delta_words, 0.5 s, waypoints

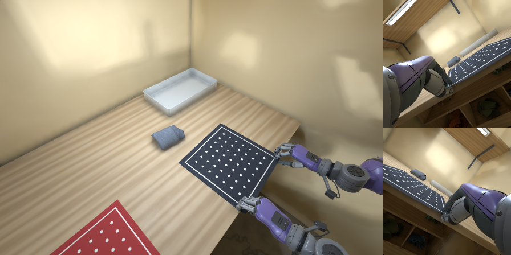R 357 586 393, -48 76 44, -56 -65 52, 8, tips 15 32 125, 21 52 125, 4 58 126, -12 62 121. L 189 586 207, -47 77 43, 56 64 -52, 7, tips 15 -33 124, 21 -52 126, 4 -57 126, -13 -62 121. Base. Camera 596, 1 72 69, 100 -2 0

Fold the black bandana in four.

R right 3 up 7 near 3 close 8t499510500i500494499m500489500r500491500 L right 4 up 6 near 3 tipaway 0 close 7t500490500i500506499m500509499r500509500 B500500500
